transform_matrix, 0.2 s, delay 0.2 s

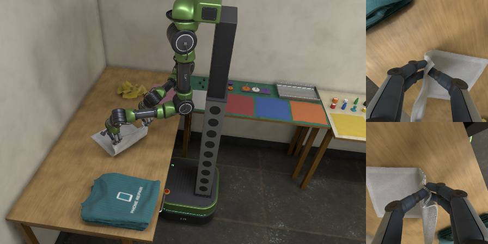R 298 110 905, 0 0 -100, -87 49 0, 0, tips 0 -6 141, 12 6 144, -12 8 145. L 433 307 910, 0 0 -100, 85 -52 0, 0, tips 0 6 143, 12 -8 145, -12 -7 144. Base. Camera -77 1452 2113, 8 -75 -65, -99 -14 5
right matrix: -0.490 -0.872 -0.003 0.298 -0.872 0.490 0.005 0.110 -0.003 0.005 -1.000 0.905; gripper: 0.000; thumb: 0.000 -0.006 0.141; index: 0.012 0.006 0.144; middle: -0.012 0.008 0.145
left matrix: 0.522 0.853 0.001 0.433 0.853 -0.522 0.002 0.307 0.003 0.000 -1.000 0.910; gripper: 0.000; thumb: 0.000 0.006 0.143; index: 0.012 -0.008 0.145; middle: -0.012 -0.007 0.144
base: 0.000 0.000 0.000

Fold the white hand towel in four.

right matrix: -0.534 -0.845 -0.005 0.317 -0.845 0.534 0.004 0.094 -0.001 0.006 -1.000 0.944; thumb: 0.000 0.008 0.134; index: 0.012 -0.004 0.139; middle: -0.012 -0.006 0.138
left matrix: 0.546 0.838 0.000 0.457 0.838 -0.546 0.001 0.290 0.001 -0.001 -1.000 0.946; thumb: 0.000 -0.011 0.133; index: 0.012 0.008 0.138; middle: -0.012 0.006 0.139
